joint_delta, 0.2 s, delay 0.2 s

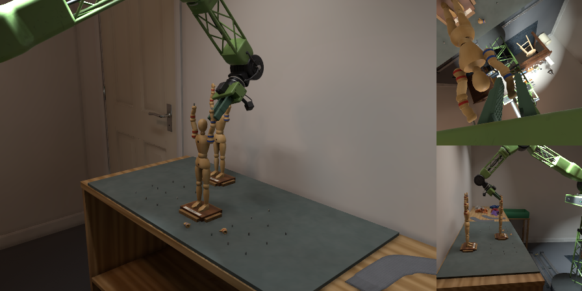R joints 1 60 78 -9 92 15, 838 -53 1193, -76 -13 -63, -8 -95 30, 22. Torso joints 973. Base. Camera -25 -1043 1487, 64 72 -28, 75 -67 1

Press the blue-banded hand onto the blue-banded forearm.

R504492491518505497500 B500500500
